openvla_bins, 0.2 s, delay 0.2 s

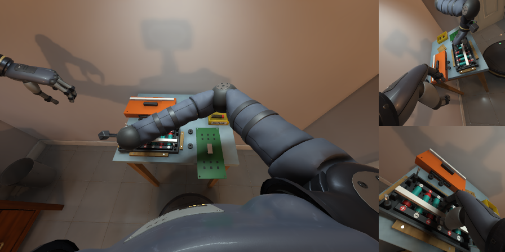R -188 62 590, -3 58 81, 5 -81 58, 9, tips 15 35 124, 24 59 125, 6 59 125, -10 43 56, -22 42 51. L -475 -100 474, 0 57 82, -95 26 -18, 38, tips 15 -21 124, 23 -73 126, 6 -73 125, -10 -40 66, -21 -39 60. Base. Head -14 55. Camera 564, 0 -57 -82

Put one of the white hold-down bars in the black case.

128 130 129 128 128 128 0 128 128 128 128 128 128 128 128 128 128 128 128 128 128 128 128 128 128 128 128 128 101 128 128 128 128 128 128 128 128 128 128 128 128 128 128 128 128 128 128 128 128
